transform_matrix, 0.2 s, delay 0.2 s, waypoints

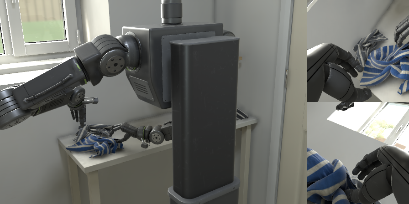R 466 35 850, 58 58 -57, 41 41 82, 26, tips 12 20 105, 18 59 105, 3 58 105, -10 59 102, -23 61 92. L 421 187 972, 13 -6 -99, -90 41 -14, 30, tips 12 -18 105, 18 -61 105, 3 -60 106, -11 -61 102, -23 -63 92. Base. Camera -795 597 1420, 82 -50 -29, -53 -85 -3
right matrix: -0.710 0.406 0.576 0.466 0.704 0.405 0.583 0.035 0.003 0.819 -0.574 0.850; gripper: 0.026; thumb: 0.012 0.020 0.105; index: 0.018 0.059 0.105; middle: 0.003 0.058 0.105; ring: -0.010 0.059 0.102; little: -0.023 0.061 0.092
left matrix: -0.419 -0.899 0.126 0.421 -0.908 0.414 -0.058 0.187 0.000 -0.139 -0.990 0.972; gripper: 0.030; thumb: 0.012 -0.018 0.105; index: 0.018 -0.061 0.105; middle: 0.003 -0.060 0.106; ring: -0.011 -0.061 0.102; little: -0.023 -0.063 0.092
base: 0.000 0.000 0.000

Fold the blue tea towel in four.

right gripper: 0.009; thumb: 0.012 0.030 0.105; index: 0.018 0.050 0.105; middle: 0.003 0.050 0.105; ring: -0.010 0.051 0.102; little: -0.023 0.051 0.092
left matrix: -0.414 -0.901 0.127 0.421 -0.910 0.409 -0.064 0.187 0.006 -0.142 -0.990 0.972; index: 0.018 -0.060 0.105
